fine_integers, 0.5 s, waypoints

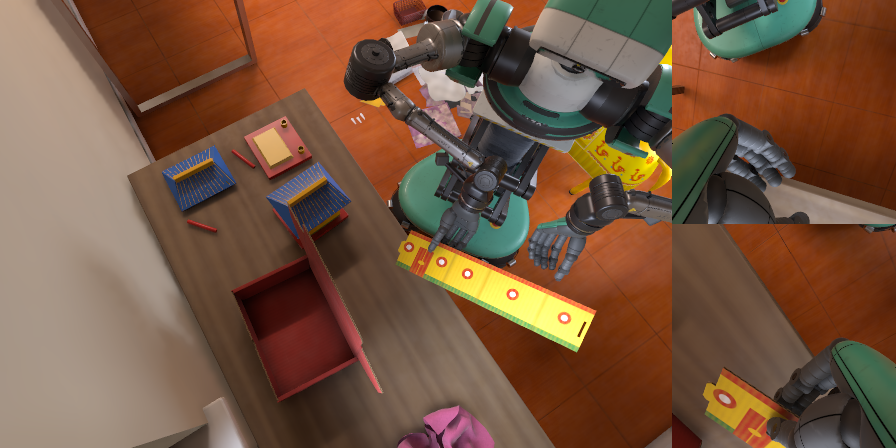R 536 -84 185, 88 -16 -45, -42 18 -89, 0, tips 15 41 124, 20 53 126, 5 51 125, -13 49 122, -27 48 110. L 482 160 242, 71 22 -67, 61 27 74, 31, tips 15 -24 125, 21 -69 125, 4 -70 125, -12 -71 122, -28 -72 109. Base. Camera 901 -145 1135, -30 -16 -94, -47 88 0
53649,-8394,18523,-13215,17620,-9961,0,1484,4070,12411,2041,5300,12577,454,5122,12507,-1287,4918,12182,-2744,4844,10954,48153,16041,24217,13979,20543,8707,3074,1529,-2385,12465,2107,-6939,12535,401,-6979,12541,-1249,-7079,12204,-2766,-7239,10929,0,0,0

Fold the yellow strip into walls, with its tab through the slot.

51122,-12745,19324,-18230,17926,-10068,0,1408,6002,11602,1973,3963,12030,401,4624,12296,-1221,4681,12076,-2735,4839,10953,46974,16646,23553,16435,18632,9792,3086,1527,-2370,12479,2113,-6955,12537,398,-6906,12542,-1251,-7073,12207,-2758,-7224,10928,-12,-44,-2
